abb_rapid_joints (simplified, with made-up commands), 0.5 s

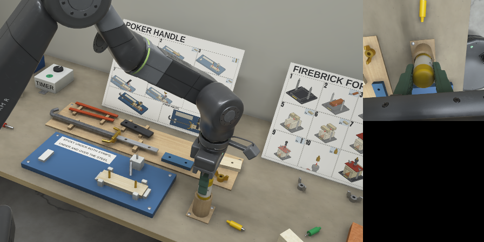R joints 76 50 73 0 57 49, 134 -572 100, 0 0 -100, -82 58 0, 31. Torso joints 471. Base. Camera -494 -298 772, 77 -24 -59, -23 -97 10
MoveAbsJ [76.1,50.2,73.2,0.0,56.6,49.1], v10, fine, tool0;
g_MoveTo 30.8;
Set_torso [471.5];
Set_base [0.0,0.0,0.0];

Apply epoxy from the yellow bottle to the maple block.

MoveAbsJ [74.1,43.1,75.8,0.0,61.0,51.1], v150, fine, tool0;
g_MoveTo 28.5;
Set_base [0.1,0.1,0.0];
